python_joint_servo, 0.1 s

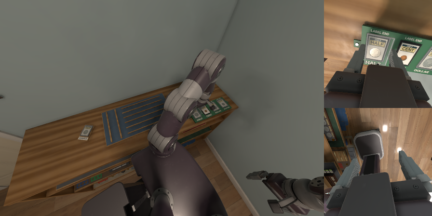R joints -3 -11 24 126 0 42 3, 304 -175 192, 0 0 -100, 0 -100 0, 94. L joints 17 35 13 105 0 27 65, 426 299 52, -1 -1 -100, 99 -13 -1, 57. Torso joints 728. Base. Head 59 56. Camera -22 61 732, 29 47 -83, 85 -52 0
right.servo_j([-0.057, -0.197, 0.416, 2.195, -0.001, 0.727, 0.058])
right.gripper.move(0.094)
left.servo_j([0.294, 0.605, 0.234, 1.840, 0.008, 0.473, 1.143])
left.gripper.move(0.057)
torso.move(0.728)
base.move(0.000, 0.000, 0.000)
head.move(1.024, 0.983)

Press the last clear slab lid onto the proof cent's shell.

right.servo_j([-0.057, -0.196, 0.416, 2.194, 0.000, 0.728, 0.057])
left.servo_j([0.230, 0.727, 0.178, 1.656, 0.017, 0.586, 1.192])
left.gripper.move(0.047)
head.move(1.023, 0.983)
